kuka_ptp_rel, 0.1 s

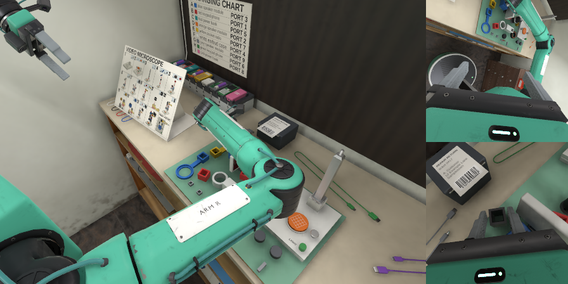R joints 85 29 -94 87 -135 101 112, 725 -242 65, 40 -58 -71, -82 -57 1, 41. L joints 104 57 -57 122 -54 80 -110, 405 146 406, 13 -64 -76, -17 -77 62, 110. Torso joints 585. Camera 132 -470 651, 62 40 -68, 52 -85 -3

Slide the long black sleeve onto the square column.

R: PTP_REL {A1 -0.14, A2 -0.03, A3 -0.06, A4 -0.09, A5 -0.10, A6 -0.13, A7 0.06}
